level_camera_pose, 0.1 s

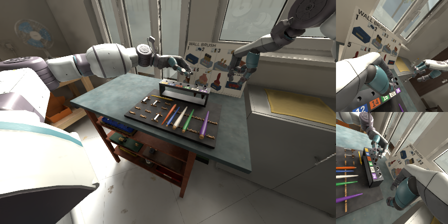R 294 202 460, -1 100 0, -34 0 94, 13, tips 22 34 153, 23 81 155, 8 55 93. L 105 217 573, 66 34 -67, -70 -7 -71, 2, tips 21 -41 153, 24 -71 155, 9 -56 79. Camera 387, 0 64 77, 100 0 0
R573550365499600500466500594013t500500500i500500500m500500500 L526554393566534433430493429002t500500500i500500500m500500500

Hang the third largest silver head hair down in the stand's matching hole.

L527556393566534433431493428001t502494499i501506498
